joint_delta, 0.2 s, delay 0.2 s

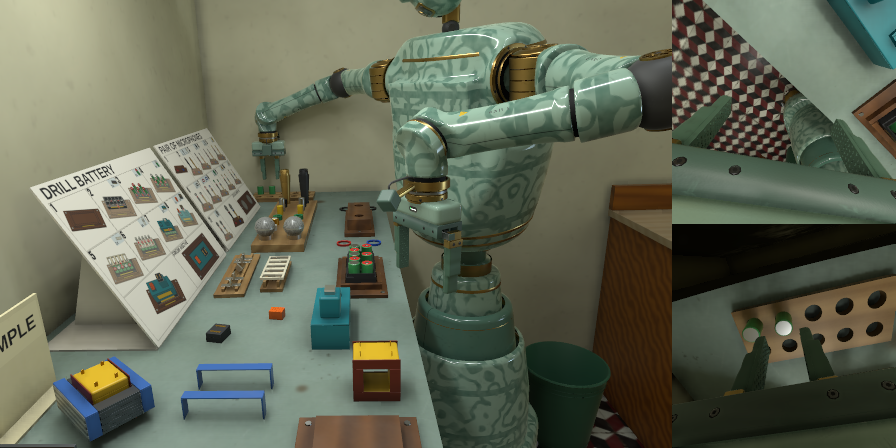R joints 91 101 -106 70 124 -82 111, 252 -723 880, 0 1 -100, -86 50 0, 35. L joints 92 71 -100 126 107 -94 84, 378 310 901, 0 0 -100, 0 -100 0, 110. Torso joints 311. Base. Camera 828 879 1198, -44 -85 -29, -88 47 -3

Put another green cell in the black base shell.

R494495488498495524497500 L500499500500500500500500 B500500500
